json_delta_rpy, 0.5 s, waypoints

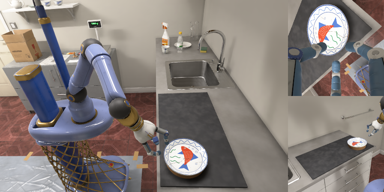R 522 -332 176, 54 5 -84, -83 -13 -54, 41, tips 0 -28 146, 25 14 147, -24 14 146. Base. Camera 523 -814 767, -8 82 -57, 100 5 -7

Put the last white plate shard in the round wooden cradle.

{"arm": {"position": {"x": 1.6, "y": -13.3, "z": 23.1}, "rotation": {"roll": -0.1, "pitch": -0.1, "yaw": 0.2}, "thumb": {"thumb_x": 0.0, "thumb_y": -0.1, "thumb_z": 0.0}, "index": {"index_x": -0.1, "index_y": -0.5, "index_z": 0.0}, "middle": {"middle_x": 0.0, "middle_y": 0.1, "middle_z": -0.1}}}
